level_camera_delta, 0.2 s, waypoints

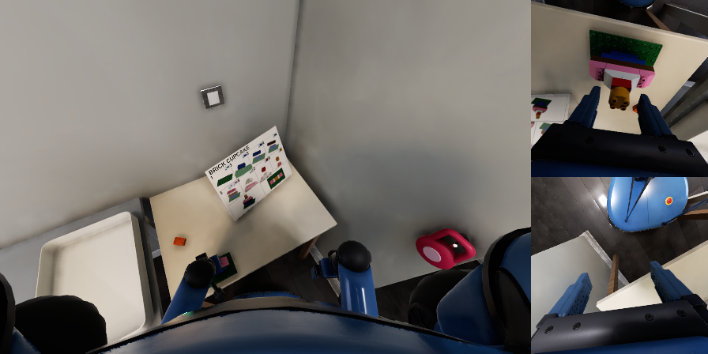R 213 735 126, 0 100 0, -100 0 -6, 94. L -210 799 168, -16 94 31, -89 0 -46, 60. Base. Camera 941, 0 82 58, 100 0 0

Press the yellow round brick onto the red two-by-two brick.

R500500500 L501484500500500499500 B500500500
